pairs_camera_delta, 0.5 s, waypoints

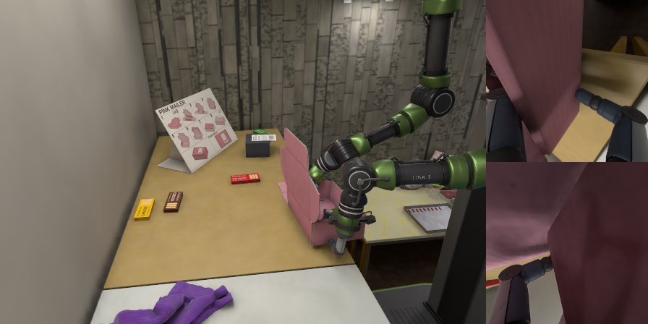R 185 135 1157, -59 79 -13, 39 14 -91, 0, tips 0 -7 127, 12 6 129, -12 8 129. L 248 215 951, -15 54 83, 2 84 -55, 21, tips 0 20 129, 12 -19 130, -12 -18 130. Base. Camera 643, -4 -90 -43

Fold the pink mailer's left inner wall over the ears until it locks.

R: position x=+0 y=+5 z=+3 rotation rx=-0.5 ry=-0.1 rz=+0.9 thumb thumb_x=+0 thumb_y=+13 thumb_z=-10 index index_x=+0 index_y=-11 index_z=-6 middle middle_x=+0 middle_y=-13 middle_z=-7 | L: position x=+7 y=-1 z=+3 rotation rx=+8.9 ry=+1.5 rz=-8.0 grip=-14 thumb thumb_x=+0 thumb_y=-3 thumb_z=-2 index index_x=+0 index_y=+1 index_z=-1 middle middle_x=+0 middle_y=+0 middle_z=+0 | base forward=+0 left=+0 turn_left=+0.0
